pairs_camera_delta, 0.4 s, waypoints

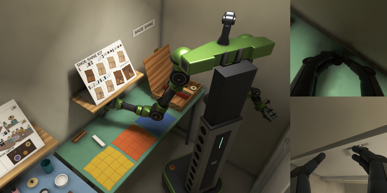R 949 165 1743, 51 75 -42, -12 -42 -90, 66, tips 0 -42 145, 12 41 147, -12 41 146. L -338 135 1898, -47 62 63, 14 -65 75, 12, tips 0 15 144, 12 -14 146, -12 -14 146. Base. Camera 2240, 0 -75 -66

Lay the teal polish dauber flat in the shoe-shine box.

R: position x=+0 y=+0 z=+0 thumb thumb_x=+0 thumb_y=-1 thumb_z=+0 index index_x=+0 index_y=+0 index_z=+0 middle middle_x=+0 middle_y=+0 middle_z=+0 | L: position x=+155 y=-20 z=+0 rotation rx=+0.5 ry=+4.4 rz=+8.3 grip=-12 thumb thumb_x=+0 thumb_y=-3 thumb_z=-1 index index_x=+0 index_y=+2 index_z=-1 middle middle_x=+0 middle_y=+4 middle_z=-1 | base forward=+0 left=+0 turn_left=+0.0
